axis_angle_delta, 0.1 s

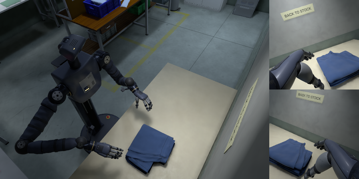R 525 -232 1028, 31 44 -84, 92 10 39, 96, tips 15 -9 124, 21 103 125, 4 103 125, -13 104 122, -28 102 104. L 502 126 1028, 38 -38 -84, -92 -6 -39, 96, tips 15 9 124, 21 -103 125, 4 -103 125, -13 -104 122, -28 -102 103. Base. Camera 937 -470 2147, -41 49 -77, 82 57 -7

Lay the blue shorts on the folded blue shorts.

right position: 0.0 -0.4 1.1; rotation: -0.28 0.95 -0.12 4.6; gripper: 9.6; thumb: 0.0 -0.1 0.0; index: 0.0 0.0 0.0; middle: 0.0 0.2 0.0; ring: 0.1 0.0 0.0; little: 0.0 0.1 -0.1
left position: 0.1 0.6 1.2; rotation: 0.09 0.99 0.11 5.0; gripper: 9.6; thumb: 0.1 0.1 0.0; index: 0.0 -0.1 0.0; middle: 0.0 -0.1 0.0; ring: 0.0 -0.1 0.0; little: 0.0 -0.1 -0.1
base: 0.0 0.0 0.0
